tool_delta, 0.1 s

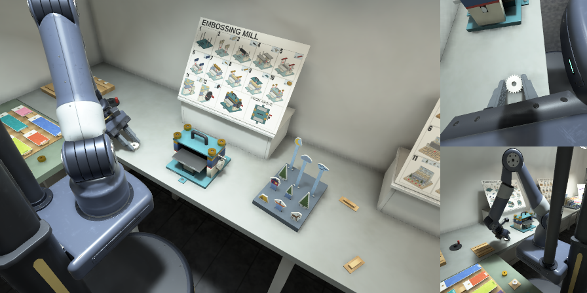R -290 696 777, 61 77 -20, -30 0 -95, 34. Base. Camera 702, 3 66 75, 100 -5 0

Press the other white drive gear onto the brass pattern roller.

R508501490500499500491 B500500500
